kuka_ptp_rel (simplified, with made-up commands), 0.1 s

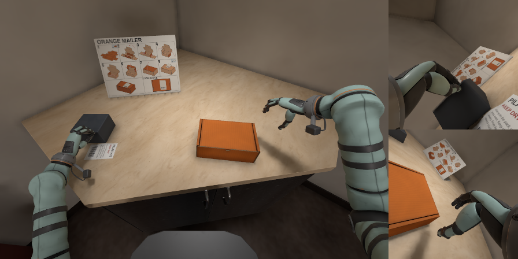R joints 25 40 9 119 89 -103 30, 482 -271 172, 22 13 -97, 84 48 25, 63, tips 12 1 105, 17 77 105, 3 77 105. L joints -1 13 27 106 95 -33 -58, 490 408 80, 86 -7 -50, -50 4 -86, 0, tips 13 -33 105, 17 -44 103, 3 -46 104. Torso joints 315. Base. Head 0 45. Camera 108 1 532, 67 0 -75, 0 -100 0

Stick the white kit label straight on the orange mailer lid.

; hold
